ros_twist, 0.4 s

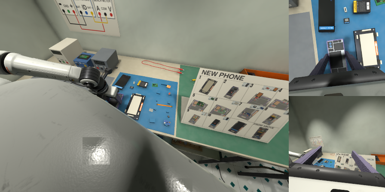R 314 -279 470, 69 72 -7, 67 -67 -31, 128. L 295 388 25, 22 9 -97, 37 -93 0, 71. Base. Head 35 53. Camera 130 42 523, 49 34 -80, 58 -82 0

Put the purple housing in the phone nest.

right_twist: {linear: {x: 0.000, y: 0.000, z: 0.000}, angular: {x: 0.00, y: 0.00, z: 0.00}}
right_gripper: {position: 0.128}
left_twist: {linear: {x: 0.032, y: -0.058, z: 0.084}, angular: {x: -0.01, y: 0.01, z: 0.00}}
left_gripper: {position: 0.067}
cmd_vel: {linear: {x: 0.000, y: 0.000}, angular: {z: 0.000}}
head: {pan: 0.00, tilt: 0.00}
